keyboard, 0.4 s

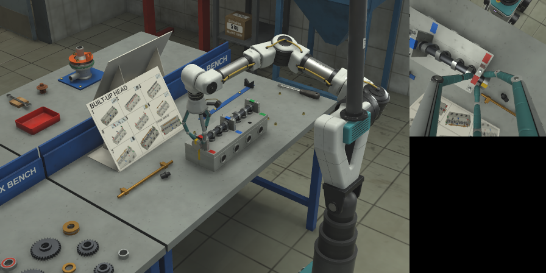R -37 1254 1922, 6 99 12, -63 13 -77, 32, tips 0 -20 200, 22 11 200, -21 10 200. Base. Camera 1388, -1 54 84, 100 2 0

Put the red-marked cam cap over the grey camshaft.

> r23 x28 thumb 0 12 -3 index -17 -9 -5 middle 17 -8 -5
